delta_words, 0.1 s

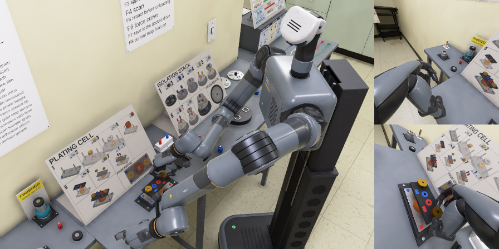R -93 1108 923, 0 100 -1, -100 0 5, 11, tips 18 27 108, 25 64 109, 6 45 64, -14 43 57. L -180 1037 628, -28 77 57, 82 -12 56, 23, tips 17 -19 108, 26 -73 109, 6 -44 75, -13 -41 67. Base. Camera 1167, 0 67 75, 100 0 0

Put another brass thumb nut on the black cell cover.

R right 1 near 1 tipaway 1 cw 22 close 11t503510496i499488494m500500500r500500500 L down 1 near 1 close 1t500500500i500500500m500499500r500500500 B500500500
